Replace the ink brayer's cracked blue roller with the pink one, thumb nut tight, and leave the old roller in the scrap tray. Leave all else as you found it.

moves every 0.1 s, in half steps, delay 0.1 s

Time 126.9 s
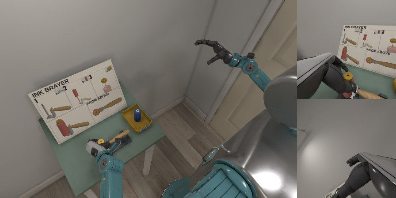C553 R572641423406496466468481593096t515488623i521606624m504606625e679683382 L460715346504572569600500493026t515482625i515424626m506457574e500673241

L506508498529436503500
L508508499527438508500
L509508501521446509500e592572559
L508506503516460508500e564546554
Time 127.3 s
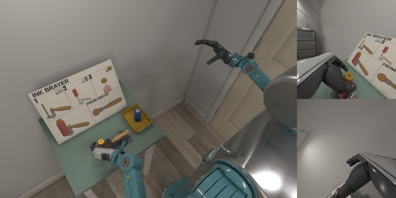C553 R572641423406496466468481593096t515488623i521606624m504606625e678683382 L460716345468556577592500538027t515482625i515423625m506457574e521692250

L504504505511474506500
hold
hold
hold
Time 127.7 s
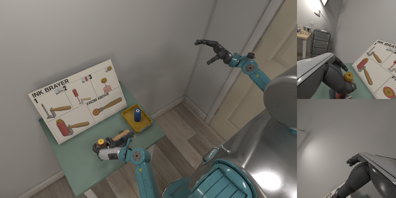C553 R572641423406496466468481593096t515488623i521606624m504606625e678683382 L460716346455550574585500552027t515482625i515423625m506457574e526695255

Lt500497500i500502500
Lt500491500i500508500
Lt500487500i500512500
L500502500t499488500i500512500
Lt500495499i501506499
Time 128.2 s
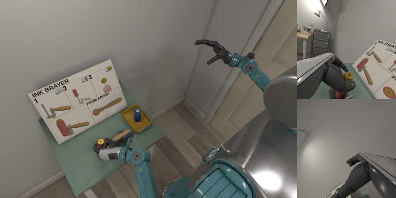C553 R572641423406496466468481593096t515488623i521606624m504606625e678683382 L460716346455550574585500552014t515473625i515431626m506457574e526695255

Lt502478492i504523492m500500498
Lt505458478i508541477m500500497
Lt508448466i510550465
Lm500500497
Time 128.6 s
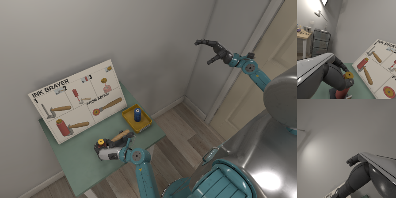C553 R572642423406496466468481593096t515488623i521606624m504606625e678683382 L460717346455550574585500552008t515469624i516434625m506457572e526695255

Lt508449466i511551464m500500497
Lt508452468i512553463m500500497
Lt507455470i512556463m500500497
L497500499500508500500t507457471i513558462m500500497
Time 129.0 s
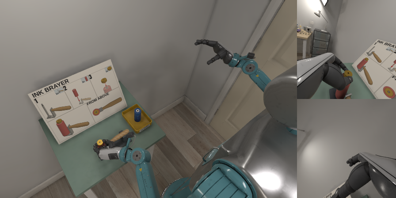C553 R572642423406496466468481593096t515488623i521606624m504606625e678683382 L460717346455550574585500552005t516463622i514428624m506457568e526695255

L497500497500518500500
L497500497500522500500m500500497
L497498497500524500500
L497498497501524497500
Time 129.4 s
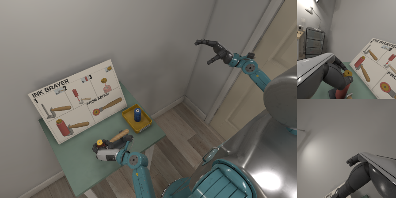C553 R572642423406496466468481593096t515488623i521606624m504606625e678683382 L460717346466550579592501539005t517463622i514429624m506457565e522692249

L497498497501522497500t505457471m500499498
L497498499500522500500e466470471
L497500499500524500500
L497500499500524500500
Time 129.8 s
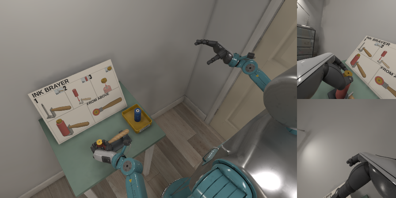C553 R572641423406496466468481593096t515488623i521606624m504606625e678683382 L459717346479550584597500524006t517463622i514429624m506456563e516686243

L498500496500524500500
L497500497500524500500
L497498499501524497500
L497498499501524497500
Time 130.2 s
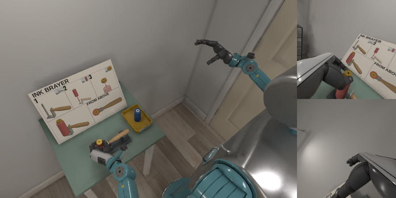C553 R572642423406496466468481593096t515488623i521606624m504606625e678683382 L459717346493550586600500508006t517463622i514429624m506456563e510680239

L497500499500522500500
L499498498500514500500
hold
hold
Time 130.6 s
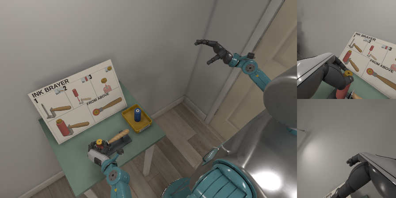C553 R572642423406496466468481593096t515488623i521606624m504606625e678683382 L459717345501550586600500499006t519464622i514429624m506456563e507677237

Lt501465481i509547477
Lt500487495i503518496
Lt500501500i500499500
Li500497500
Lt500499499i500496500
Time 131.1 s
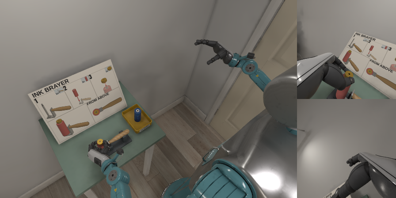C553 R572642423406496466468481593096t515488623i521606624m504606625e678683382 L459716346502550587600500498011t519468623i514428624m506456563e507676237

L498500501500502500500t500500499i500497500
Lt500506500i500494501m500500502
Lt498520500i500488501m500501506
Lt497529500i500483501m500502507
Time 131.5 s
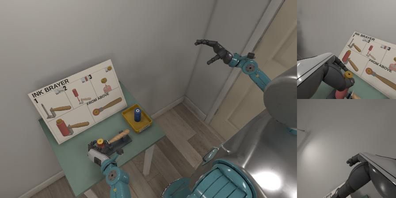C553 R572642423406496466468481593096t515488623i521606624m504606625e678683382 L459716346502550587600500497020t518474623i514421625m506456565e506676237

Lt497526500i500483500m500501507
Lt498513500i500490500m500500506
Lt499503501i501498500m500499504
Li501503501
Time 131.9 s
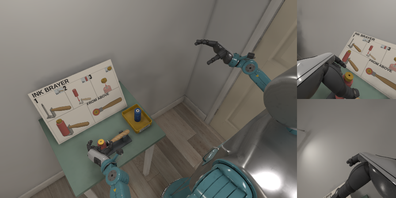C553 R572642423406496466468481593096t515488623i521606624m504606625e678683382 L459716346502550587600500497051t515497624i514406625m506457573e506676237

Li501504500
Lt500499500i500504500
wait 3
L500498496
L500488478
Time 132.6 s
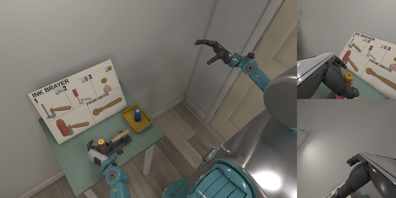C553 R572642423406496466468481593096t515488623i521606624m504606625e678683382 L459716346502550587600500497047t515496624i515411625m506456574e506676237

L497472458496500500500
L499458446487500501500e467422453
L498448444478500500500e452394457
L497442451470498500500e445382473
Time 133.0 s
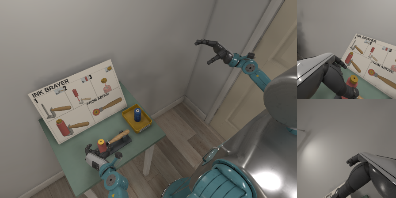C553 R572641423406496466468481593096t515488623i521606624m504606625e679683382 L459710336502555583600500498047t515496624i515411625m506456574e500661228

L497440458463498500500e447378487
L499442461460498502500e459390495
L501448467463498500500
L503458475470500500500
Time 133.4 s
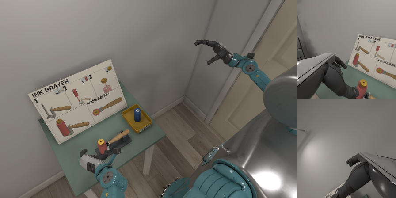C553 R572642423406496466468481593096t515488623i521606624m504606625e678683382 L458698326500575566600501499047t515496624i515411625m506456574e492639226

L502476484482500499500
L500492494
hold
hold
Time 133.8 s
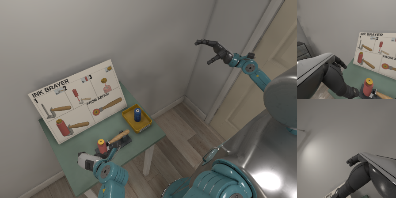C553 R572642423406496466468481593096t515488623i521606624m504606625e678683382 L459694323500582558600500500047t515496624i515411625m506456574e493638225

hold
hold
hold
hold
